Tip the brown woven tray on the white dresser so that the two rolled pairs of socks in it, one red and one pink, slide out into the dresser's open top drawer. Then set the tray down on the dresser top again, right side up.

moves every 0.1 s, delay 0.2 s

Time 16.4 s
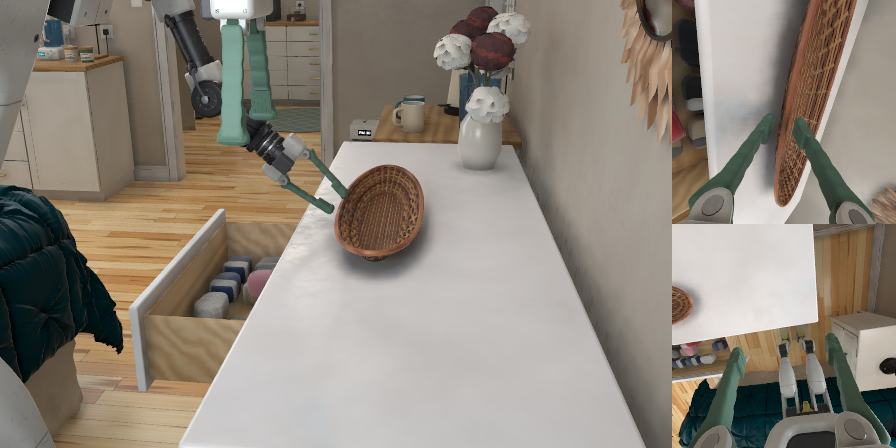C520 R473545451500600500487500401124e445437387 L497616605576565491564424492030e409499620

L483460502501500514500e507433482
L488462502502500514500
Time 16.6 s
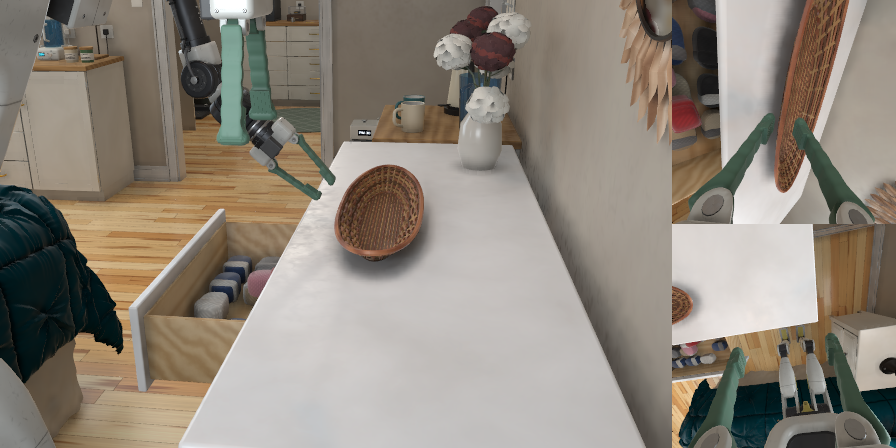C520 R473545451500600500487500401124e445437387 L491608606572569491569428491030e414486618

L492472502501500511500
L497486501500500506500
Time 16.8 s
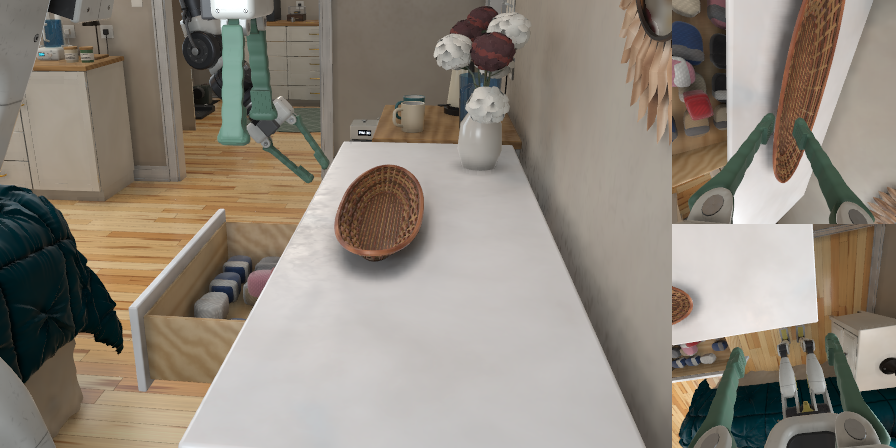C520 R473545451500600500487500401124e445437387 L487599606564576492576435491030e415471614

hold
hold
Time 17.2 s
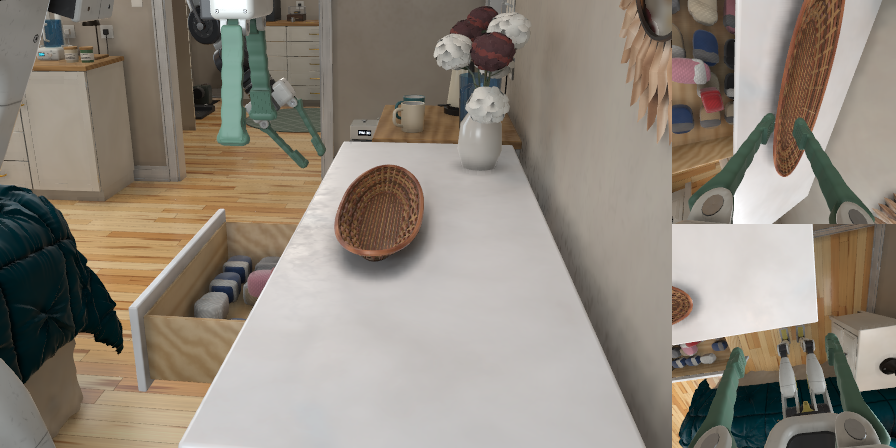C520 R473545451500600500487500401124e445437387 L486594607558581493580441490030e418458609

hold
hold
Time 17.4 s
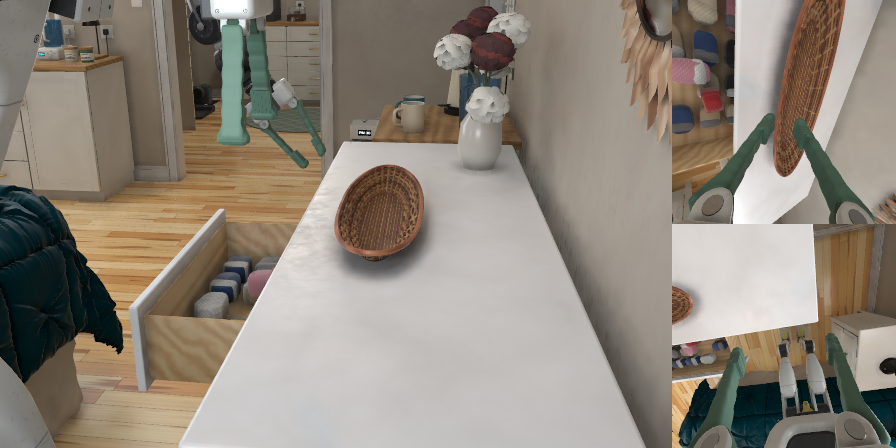C520 R473545451500600500487500401124e445437387 L486594607558581493580441490030e418458609

hold
hold
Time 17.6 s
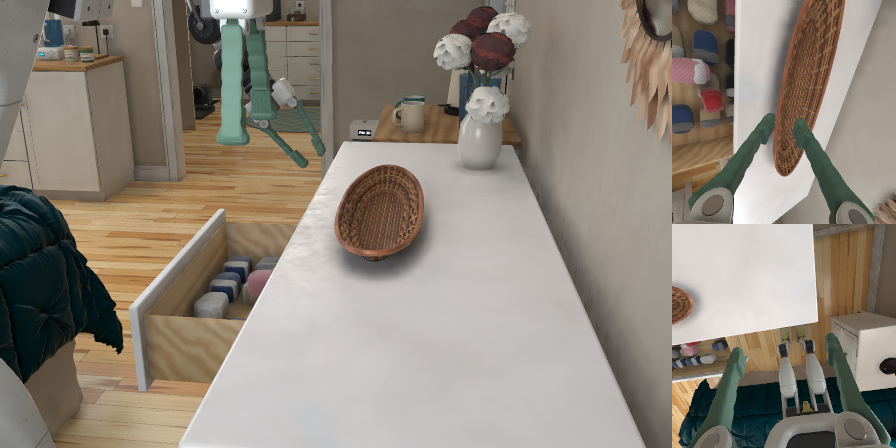C520 R473545451500600500487500401124e445437387 L486594607558581493580441490030e418458609

hold
hold
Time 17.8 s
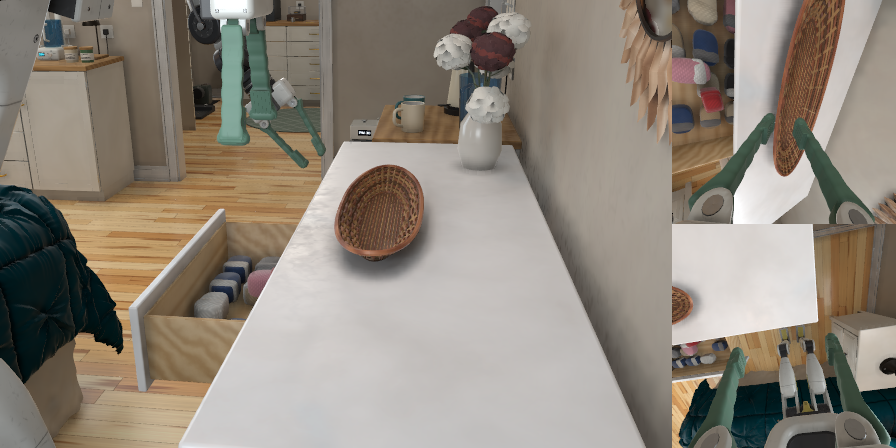C520 R473545451500600500487500401124e445437387 L486594607558581493580441490030e418458609

hold
hold
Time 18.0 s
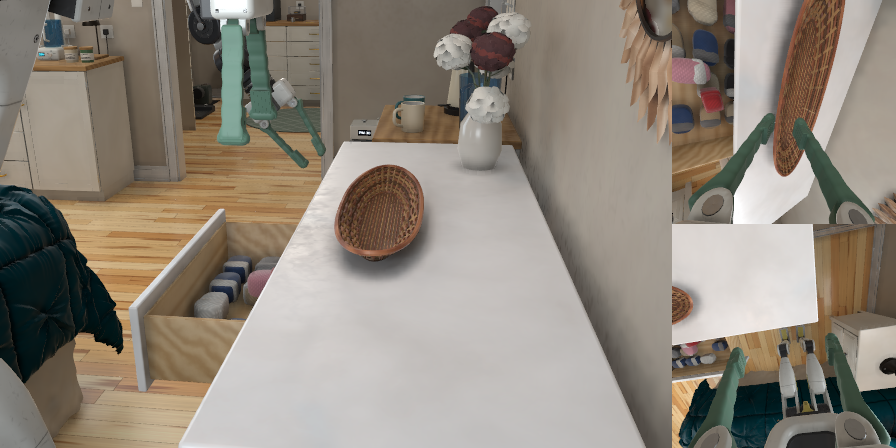C520 R473545451500600500487500401124e445437387 L486594607558581493580441490030e418458609

hold
hold
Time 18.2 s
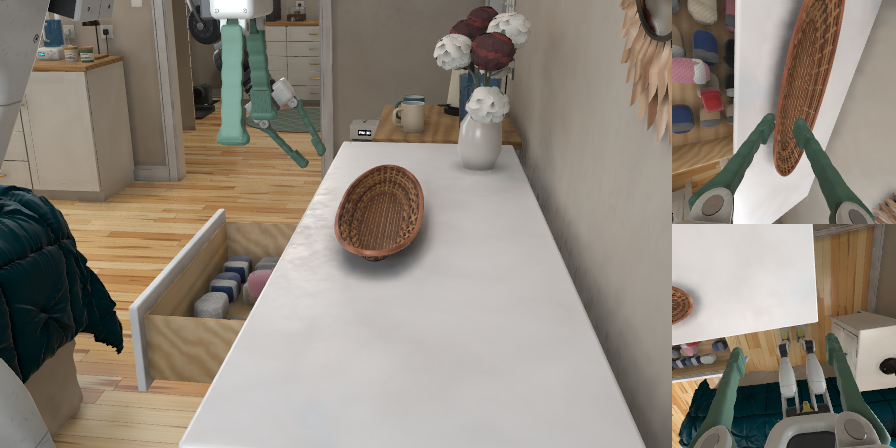C520 R473545451500600500487500401124e445437387 L486594607558581493580441490030e418458609

hold
hold
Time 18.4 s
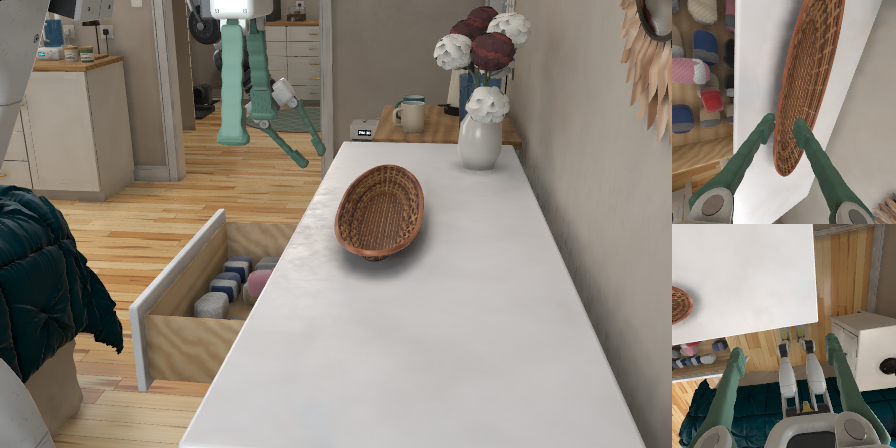C520 R473545451500600500487500401124e445437387 L486594607558581493580441490030e418458609

done
